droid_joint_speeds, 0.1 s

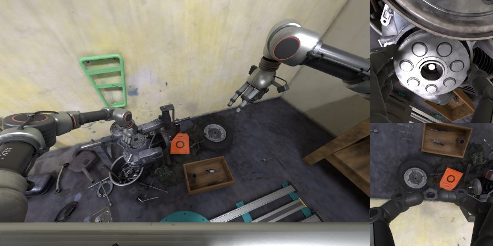R joints 96 52 -80 116 100 -102 -49, 543 -279 777, 0 0 -100, -43 90 0, 18, tips 0 -20 129, 23 90 138, 0 16 131, -23 90 138. L joints 74 39 -111 60 -85 57 -11, 608 342 392, 0 0 -100, 84 -54 0, 101, tips 0 60 145, 23 -53 147, 0 -58 147, -23 -54 147. Torso joints 384. Base. Head 0 49. Camera 129 0 1112, 66 0 -75, 0 -100 0

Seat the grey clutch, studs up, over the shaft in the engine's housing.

[0.00, 0.00, 0.00, -0.01, 0.00, 0.00, 0.00, 0.98, 0.000, 0.000, 0.000, 0.000, 0.000, 0.000, 0.000, 0.000, 0.000, 0.000, 0.000, 0.000, -0.02, -0.02, 0.00, -0.03, 0.01, -0.01, -0.02, 0.32, 0.000, 0.000, 0.000, 0.000, 0.000, 0.000, 0.000, 0.000, 0.000, 0.000, 0.000, 0.000, 0.000, 0.000, 0.000, 0.00, 0.00, 0.00]
